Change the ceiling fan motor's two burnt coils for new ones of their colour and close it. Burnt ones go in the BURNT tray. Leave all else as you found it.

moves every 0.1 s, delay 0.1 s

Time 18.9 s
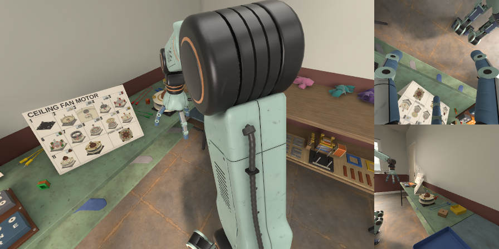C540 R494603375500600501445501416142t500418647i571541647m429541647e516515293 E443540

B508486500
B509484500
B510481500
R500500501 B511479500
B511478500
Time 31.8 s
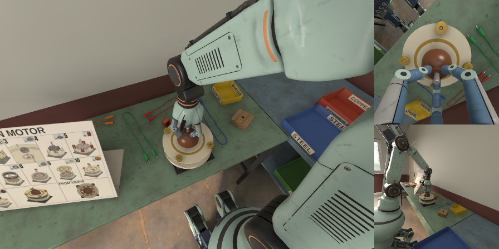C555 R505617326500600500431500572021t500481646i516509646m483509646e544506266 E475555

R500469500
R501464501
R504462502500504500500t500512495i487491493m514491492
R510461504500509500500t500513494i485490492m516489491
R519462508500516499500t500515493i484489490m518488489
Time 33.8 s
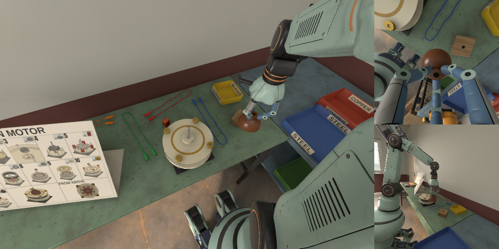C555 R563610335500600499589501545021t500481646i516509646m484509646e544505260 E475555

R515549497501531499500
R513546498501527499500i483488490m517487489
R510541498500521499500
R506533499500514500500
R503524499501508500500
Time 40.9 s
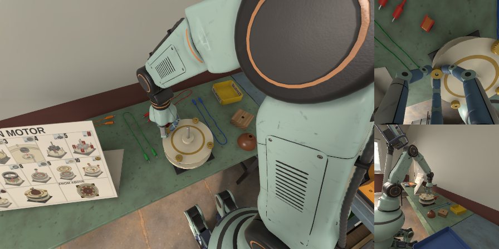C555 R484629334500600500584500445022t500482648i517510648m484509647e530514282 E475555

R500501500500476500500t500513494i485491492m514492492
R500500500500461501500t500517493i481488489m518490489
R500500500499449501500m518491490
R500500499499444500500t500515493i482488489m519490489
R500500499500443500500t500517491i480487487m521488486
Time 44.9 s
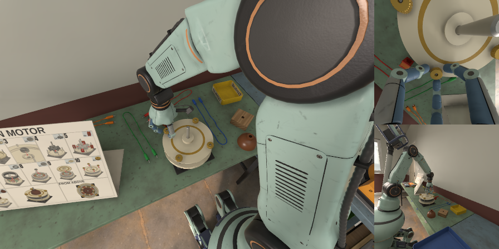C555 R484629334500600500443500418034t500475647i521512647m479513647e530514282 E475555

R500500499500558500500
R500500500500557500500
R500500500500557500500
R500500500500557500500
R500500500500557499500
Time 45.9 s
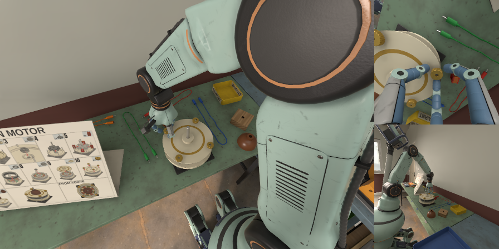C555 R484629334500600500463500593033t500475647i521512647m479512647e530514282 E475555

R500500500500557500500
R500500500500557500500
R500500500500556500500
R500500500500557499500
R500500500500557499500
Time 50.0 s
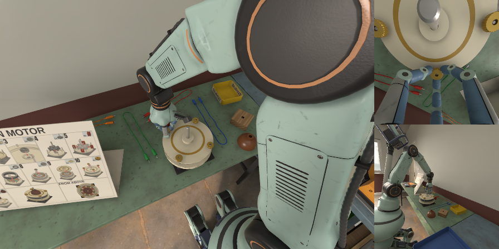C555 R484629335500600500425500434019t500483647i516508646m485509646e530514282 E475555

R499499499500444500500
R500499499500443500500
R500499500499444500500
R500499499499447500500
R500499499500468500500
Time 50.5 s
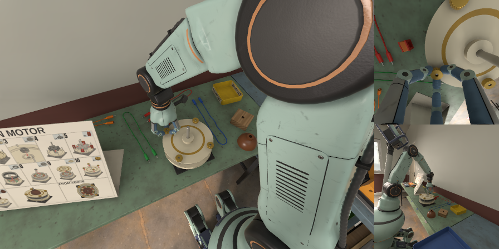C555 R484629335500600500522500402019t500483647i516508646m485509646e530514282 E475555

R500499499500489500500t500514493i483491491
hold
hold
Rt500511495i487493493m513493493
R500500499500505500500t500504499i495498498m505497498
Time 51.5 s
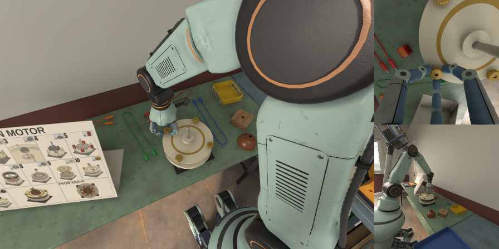C555 R484629334500600500482500402027t500478647i519510647m482510646e530514282 E475555

R500500500500557499500t500498500
R500500500501556500500
R500500500501557500500
R500500500500558500500
R500500500500557500500
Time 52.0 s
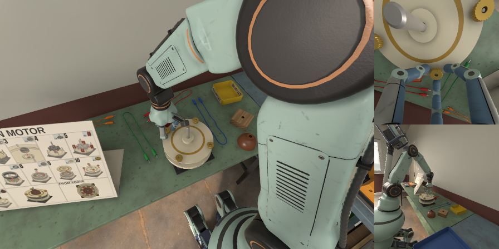C555 R484629334500600500405500469033t500475647i521513647m479512646e530514282 E475555

R500500500500557499500
R500500500500556499500
R500500500500556500500
R500500500501557500500
R500500500501557500500
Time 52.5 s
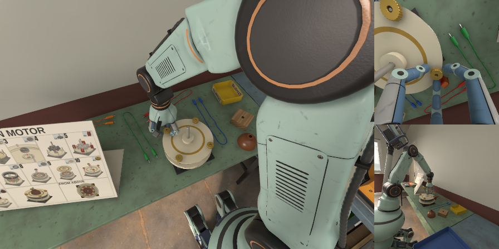C555 R484629334500600500428500569033t500475647i521513647m479512646e530514282 E475555

R500500500500557500500
R500500500500557500500
R500500500500556500500
R500500500500556500500
R500500500500557499500
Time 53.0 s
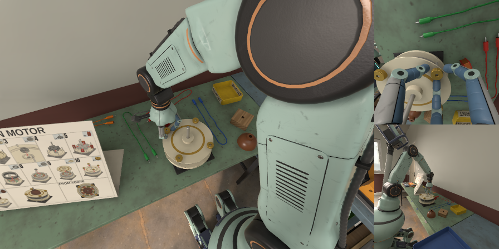C555 R484629334500600500527500596033t500475647i521513647m479512646e530514282 E475555

R500500500500557499500
R500500500501557500500
R500500500501556500500
R500500500500556500500
R500500500500557499500
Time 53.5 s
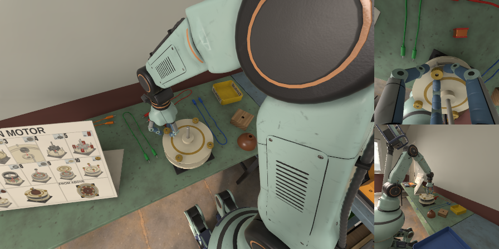C555 R484629334500600500597500523033t500475647i521513647m479512646e530514282 E475555

R500500500501554499500
R500500500501533500500
R500500500500511500500
hold
R500500500
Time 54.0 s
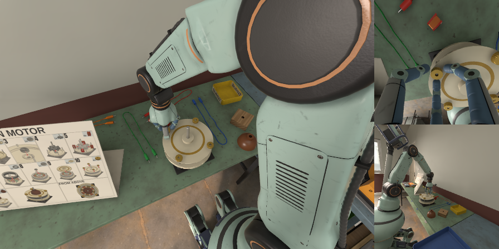C555 R484629334500600500592500461033t500475647i521513647m479512646e530514282 E475555

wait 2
Rt500506500i496497500m504498500
hold
R500500500500499500500t500506500i495497500m504498500
R500500500500498500500t500506500i495497500m504498500
R500500500500496500500t500501499i495497500m504498500
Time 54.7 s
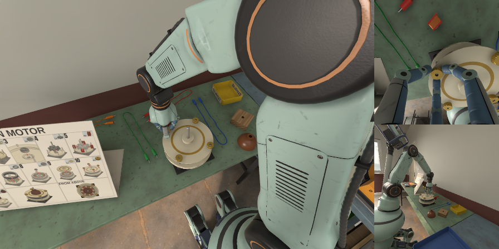C555 R484629334500600500592500462025t500480647i518510647m482510647e530514282 E475555

R500500500500489500500i499500499m504497500
R500500499500471500500t500505498i495497498m503498499
R500500500500454500500t500512496i489493494m510495495
R500500500499445501500t500515494i483489491m515493491
R500500500499444501500t500516493i482486489m518492490
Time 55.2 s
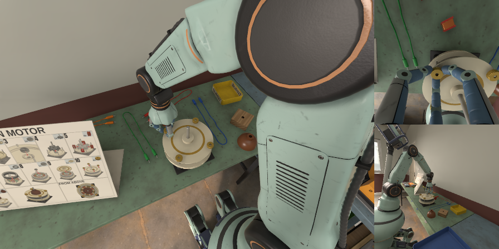C555 R484629334501600500600499503020t500482647i516511647m484508647e530514282 E475555

R500500501500444500500m518493490
R500499501500444500500
R500499501500444500500m519494490
R500500501499444501500t500514493i483485489
R500499501499444501500
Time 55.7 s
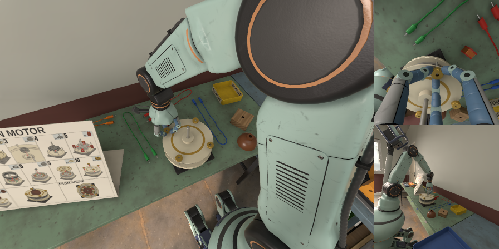C555 R484629334500600500546500589018t500484647i515511647m484507646e530514282 E475555

R499499501500444500500
R499500500500444500500
R499499500500444500500i483485489m519495490
R499499500500444500500
R499499500499444501500
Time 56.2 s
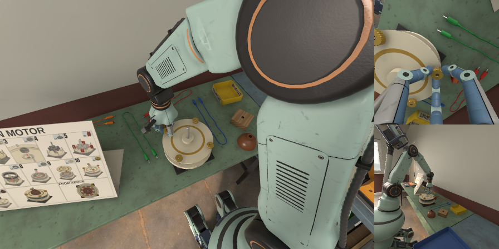C555 R484629334500600500445500583018t500484647i515510647m485507646e530514282 E475555

R499499500499443501500
R499500499500444500500
R499499499500444500500
R499499499500444500500i484485489m519496490
R499499499500444500500
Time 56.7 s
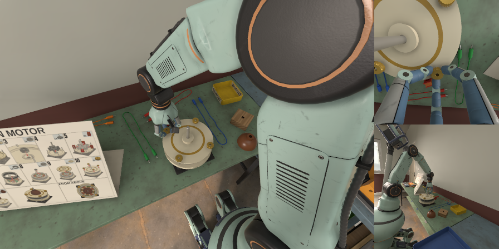C555 R484629335500600500400500492018t500484647i515510647m485508646e530514282 E475555

R499499498499444500500
R500499498499444500500
R500499498499444500500
R500499498500444501500
R501499499500443501500
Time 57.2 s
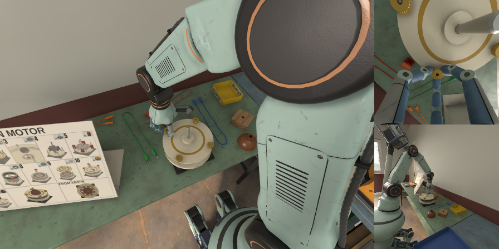C555 R484629335501600500459500409019t500483647i516509647m486508646e530514282 E475555

R501499499499444500500
R501499499499449500500
R501499499500467500500
hold
R501499500500498500500
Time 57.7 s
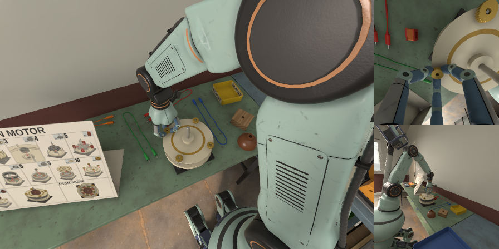C555 R484629334500600500547500412019t500483647i517509647m486509646e530514282 E475555

hold
Ri481487488m517495491
hold
Rt500511496i486490492m513496494
Rt500504499i495496498m505499498
R502499500500505500500t500499500i501500500m499501500
R502500500500525500500t500497500i503501500m497502500
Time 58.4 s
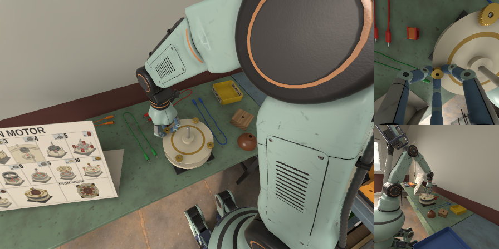C555 R484629334500600500548500412020t500483647i517509647m485509646e530514282 E475555

R501500500500546500500t500495499i504502499m496502499
R501500500500556500500t500494499i505504499m494503500
R500500500500558500500i503503499m495502500
R500500500500557499500t500497500i501501500m497501501
R500500500500557499500
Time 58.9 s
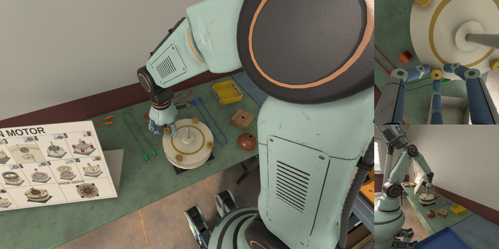C555 R484629335500600500462500407033t500475647i522512646m479512646e530513282 E475555

R500500500500558500500
R500500500500557500500
R500500500500557499500
R499500500500557499500
R499500500501557500500
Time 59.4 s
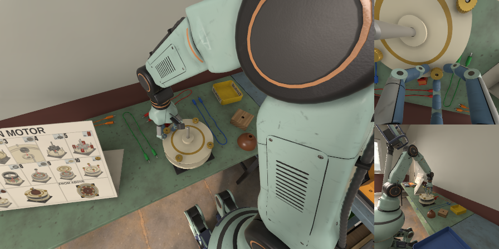C555 R484629334500600500401500490034t500475647i522512647m479512647e530514282 E475555

R500500500501557500500
R501500499500557500500
R500500500500556500500
R500500500500557500500
R500500500500557499500
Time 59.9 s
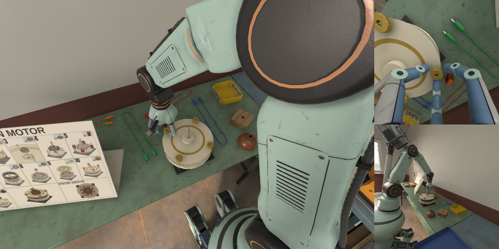C555 R484629334500600500444500583034t500475647i522512647m479512647e530514282 E475555

R500500500500557499500
R500500500501556500500
R500500500501557500500
R500500500500557500500
R500500500500556500500
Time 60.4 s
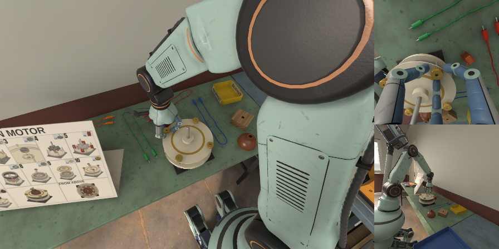C555 R484629334500600500547500588034t500475647i522512647m479512647e530514282 E475555

R500500500501557499500
R500500500501557499500
R500500500500558500500
R500500500500556500500
R500500500501552500500
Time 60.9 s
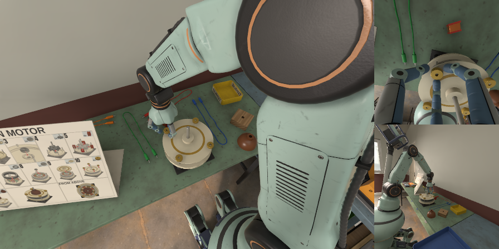C555 R484629334500600500600500500034t500475647i522512647m479512647e530514282 E475555

R500500500501533500500
R500500500500511500500
hold
R500500500
hold
hold
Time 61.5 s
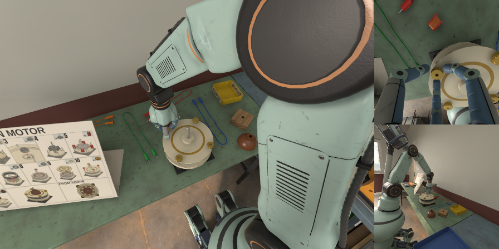C555 R484629334500600500592500461034t500475647i522512647m479512647e530514282 E475555

Rt500505500i496498500m504497500
hold
R500500500500499500500t500505500i495498500m505497500
R500500500500498500500t500505500i495498500m505498500
R500500500500496500500t500505500i496498500m505498500
R500500500500490500500t500500499i499500500m502499500
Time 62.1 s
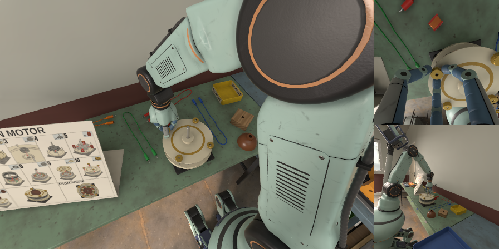C555 R484629334500600500593500463023t500481647i517510647m484509647e530514282 E475555

R500500500500471500500t500505497i493496496m507496496
R500500500500453500500t500510495i487491492m514493492
R500500500500446500500t500513494i484489490m518492490
R500499500499444500500t500513494i483488490m519492490
R500499500499443500500m519493490
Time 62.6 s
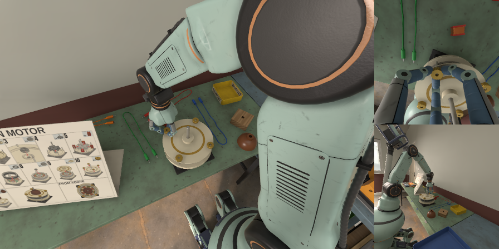C555 R484629334500600500594500534019t500483646i515510646m484507646e530514282 E475555

R500499501500444501500
R500499500500444501500
R499499500500443500500i484488490m519494490
R499499501499443500500
R499499500499443500500
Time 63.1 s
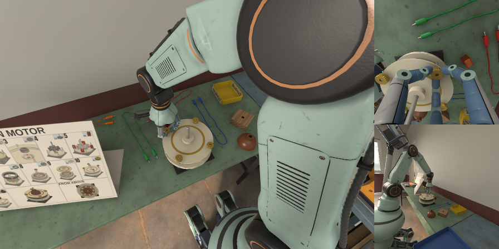C555 R484629334500600500515500599019t500483646i515510646m485507646e530513282 E475555

R499499500500444501500
R499499500500445501500
R499499500500444500500
R499499500499443500500
R499499499499444500500i484487490m520495490
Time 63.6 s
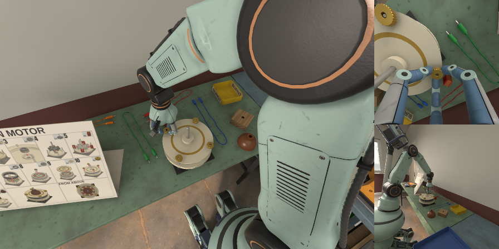C555 R484629335500600500421500561019t500483646i515510646m485507646e530513282 E475555

R499499499500444500500
R499499499500444500500
R499499499499443500500
R500499499499444500500
R500499498499444501500
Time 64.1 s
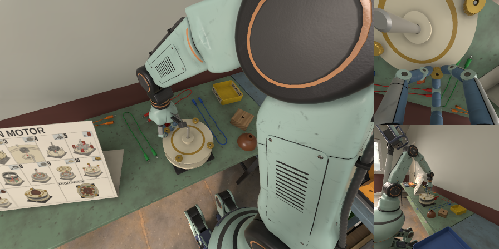C555 R484629335501600500408500461019t500483646i516509646m485508646e530514282 E475555

R500499498500444501500
R500499498500443500500
R501499499500443500500
R501499499499444500500
R501499499499444500500
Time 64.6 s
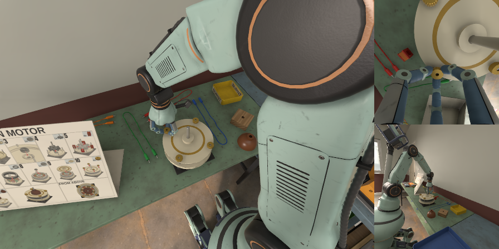C555 R484629335500600500489500401019t500483646i516509646m486508646e530514282 E475555

R501499499500447500500
R501499499500467500500
R501499500500489500500i483489490m519495490
hold
hold
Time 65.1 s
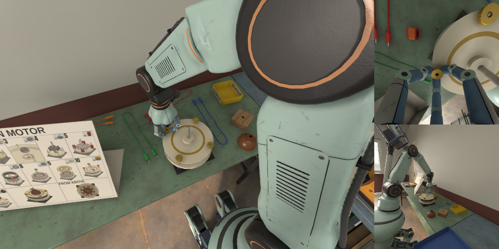C555 R484628334500600500549500413019t500483646i516509646m486508646e530514282 E475555

Rt500506498i491494496m510497496
R501498500500505500500t500501500i500499500m500499500
R501498500500525500500t500498500i502501500m498501500
R501499500500546500500t500496499i503502499m497502499
R501499500500555500500t500496499i503502499m497502499
R500500500500556499500i503502500m497502500
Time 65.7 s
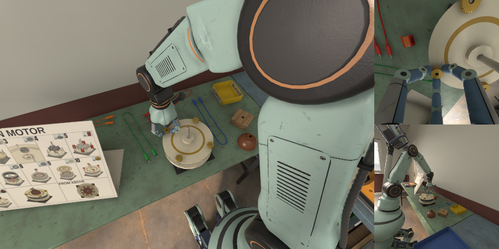C555 R484628334500600500524500403023t500480647i518509647m484509647e530513282 E475555

R500500500500556499500t500499500
R500500500500557500500m498501500
R500500500501557500500t500499501i500501500m498501500
R500500500500556499500
R500500500500557500500t500498501
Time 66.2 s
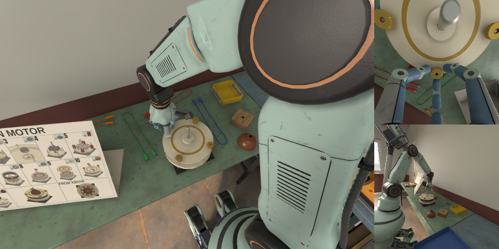C555 R484628334500600500420500440030t500477646i521511647m480511646e530513282 E475555

R500500500501556500500
R500500500500556500500
R500500500500557500500
R500500500500557499500
R500500500500557499500
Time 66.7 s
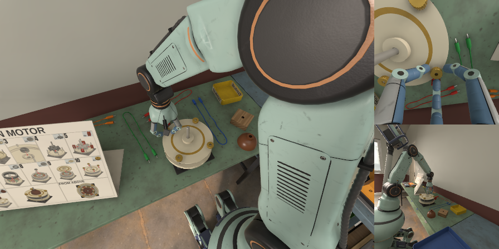C555 R484628334500600500410500543032t500476647i521512646m479512646e530513282 E475555

R500500500501556500500
R500500500501557500500
R500500500500558500500
R500500500500557500500
R500500500500557500500
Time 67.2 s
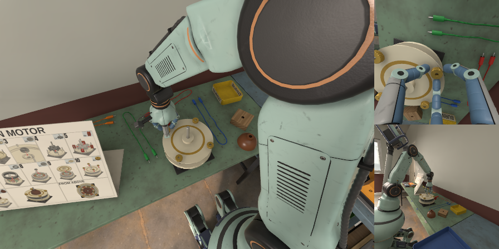C555 R484628334500600500494500600032t500476647i521512646m479512646e530513282 E475555

R500500500501556500500
R500500500501557499500
R500500500500557500500
R500500500500557500500
R500500500500557500500
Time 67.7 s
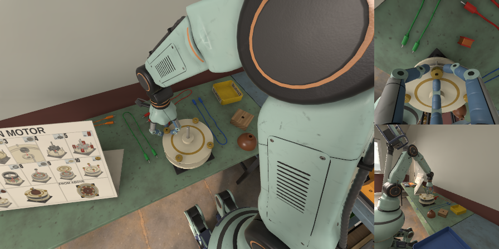C555 R484628334500600500586500552032t500476647i521512646m479512646e530513282 E475555

R500500500501557499500
R500500500501553499500
R500500500500533500500
hold
hold
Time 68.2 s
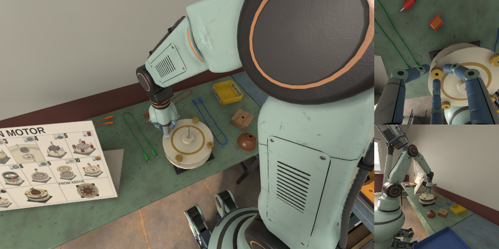C555 R484628334500600500594500465032t500476647i521512646m479512646e530513282 E475555

R500500500500500500500
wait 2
Rt500505500i496498500m504498500
R500500500500499500500
Rt500505500i496498500
R500500500500499500500t500505500i496498500m504498500
R500500500500496500500t500501500i496498500m504498500
